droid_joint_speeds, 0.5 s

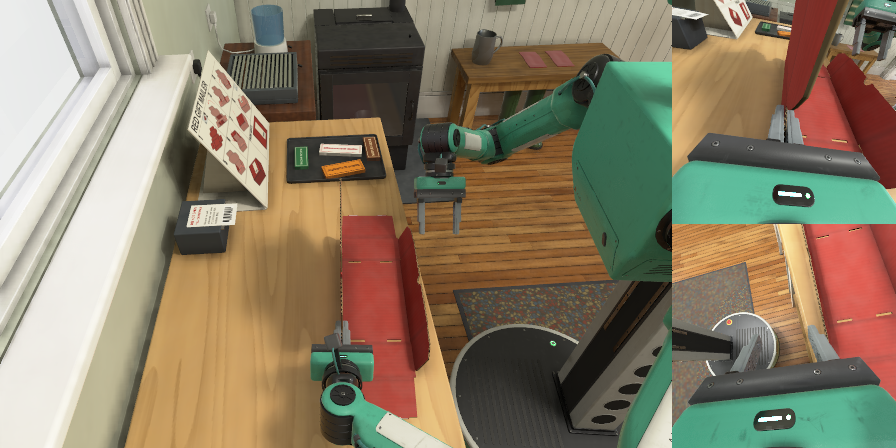R joints 22 35 -30 130 74 -88 146, 424 -84 81, -4 65 -76, 100 7 0, 68. L joints 49 50 -63 85 139 -55 91, 635 179 52, 6 -95 -32, -100 -6 -2, 3. Torso joints 661. Base. Camera 604 674 836, 6 -71 -70, -100 -7 -1

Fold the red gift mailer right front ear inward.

[-0.20, 0.04, 0.15, -0.40, 0.24, 0.28, -0.60, 0.38, 0.00, 0.00, 0.00, -0.01, 0.00, 0.00, 0.00, 1.00, 0.000, 0.000, 0.000, 0.000]
